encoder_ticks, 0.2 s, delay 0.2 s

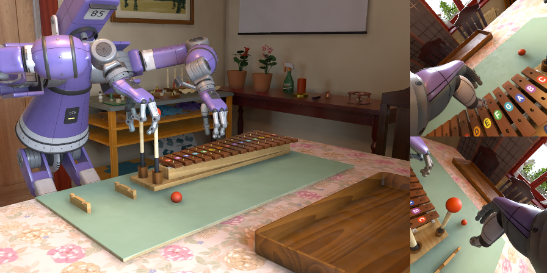R joints 132 37 -91 103 72 -67 48, 579 -54 211, 0 0 -100, 92 38 0, 44, tips 14 17 125, 24 76 125, 6 76 125, -10 40 66. L joints 147 60 -120 112 69 -51 52, 563 229 152, 0 -1 -100, -99 15 0, 36, tips 15 -22 125, 24 -73 126, 6 -72 125, -10 -40 66. Torso joints 331. Base. Camera 1508 -682 448, -71 66 -23, 68 73 0
3553,2472,1015,3220,2864,1287,2596,44,14,17,125,24,76,125,6,76,125,-10,40,66,3722,2730,687,3318,2839,1465,2638,36,15,-22,125,24,-73,126,6,-72,125,-10,-40,66,331,0,0,2048

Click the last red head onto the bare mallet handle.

3453,2439,1000,3044,2966,1454,2235,44,15,17,125,23,77,125,6,76,125,-10,40,65,3724,2731,688,3317,2841,1463,2636,35,15,-22,125,23,-73,126,6,-72,125,-10,-40,66,330,0,0,2048
